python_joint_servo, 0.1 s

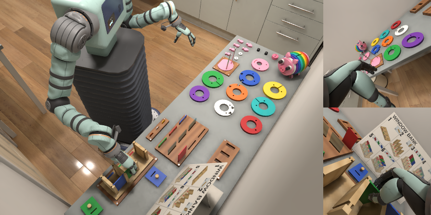R joints -18 24 31 113 54 -79 23, 292 -522 100, 1 -3 -100, 93 -37 2, 15, tips 12 25 105, 18 53 105, 4 53 106. L joints -8 6 -8 135 33 -106 41, 341 216 139, 0 0 -100, -100 0 0, 81, tips 13 10 103, 18 -89 104, 3 -90 105. Torso joints 340. Base. Camera 535 -814 1023, -18 54 -82, 96 28 -3
right.servo_j([-0.314, 0.426, 0.542, 1.976, 0.937, -1.387, 0.398])
right.gripper.move(0.015)
right.move_thumb(0.012, 0.025, 0.105)
right.move_index(0.018, 0.053, 0.105)
right.move_middle(0.004, 0.053, 0.106)
left.servo_j([-0.142, 0.098, -0.131, 2.354, 0.585, -1.849, 0.716])
left.gripper.move(0.081)
left.move_thumb(0.013, 0.010, 0.103)
left.move_index(0.018, -0.089, 0.104)
left.move_middle(0.003, -0.090, 0.105)
torso.move(0.340)
base.move(0.000, 0.000, 0.000)

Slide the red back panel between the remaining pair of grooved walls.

right.servo_j([-0.316, 0.438, 0.549, 1.997, 0.955, -1.414, 0.421])
right.gripper.move(0.016)
right.move_middle(0.004, 0.054, 0.106)
